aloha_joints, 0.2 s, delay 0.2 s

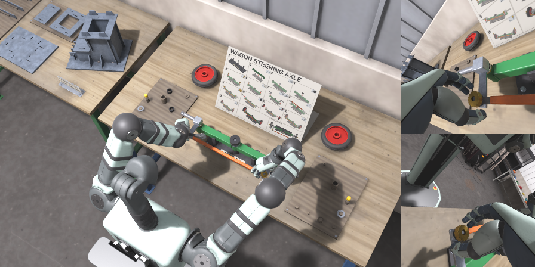R joints 132 19 7 83 -29 -70 -108, 484 -187 118, 5 2 -100, -61 79 -2, 40, tips 12 13 105, 20 65 105, 5 66 106, -8 34 55. L joints 150 -4 26 121 43 -6 49, 485 176 119, 3 1 -100, -77 -64 -3, 41, tips 12 -13 105, 20 -66 105, 5 -66 105, -8 -33 55. Torso joints 706. Base. Camera -189 -553 1743, 37 36 -86, 55 -83 -11
[2.622, -0.070, 0.448, 2.109, 0.748, -0.098, 0.852, 0.51, 0.012, -0.013, 0.105, 0.020, -0.066, 0.105, 0.005, -0.066, 0.105, -0.008, -0.033, 0.055, 2.306, 0.323, 0.125, 1.450, -0.510, -1.229, -1.893, 0.49, 0.012, 0.013, 0.105, 0.020, 0.065, 0.105, 0.005, 0.066, 0.106, -0.008, 0.034, 0.055, 0.706, 0.000, 0.000, 0.000]

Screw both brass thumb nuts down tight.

[2.507, -0.196, 0.479, 1.853, 0.958, -0.526, 1.267, 0.51, 0.012, -0.012, 0.105, 0.020, -0.066, 0.105, 0.005, -0.066, 0.105, -0.008, -0.033, 0.055, 2.208, 0.128, 0.057, 1.258, -0.711, -1.518, -2.203, 0.49, 0.012, 0.013, 0.105, 0.020, 0.065, 0.105, 0.005, 0.066, 0.106, -0.008, 0.034, 0.055, 0.706, 0.000, 0.000, 0.000]
